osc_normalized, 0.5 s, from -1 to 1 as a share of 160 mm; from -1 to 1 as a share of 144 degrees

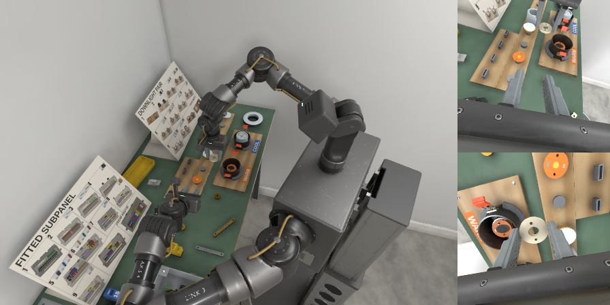R 510 -74 97, 0 0 -100, 96 28 0, 41. L 449 145 160, 30 -78 -54, -93 -36 0, 30. Base. Camera 5 557 1024, 37 -55 -75, -84 -54 -2

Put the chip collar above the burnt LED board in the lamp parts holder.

[0.253, 0.128, -0.368, 0.000, 0.000, 0.000, 0.30, 0.000, 0.000, 0.000, 0.000, 0.000, 0.000, 0.46, 0.000, 0.000, 0.000]
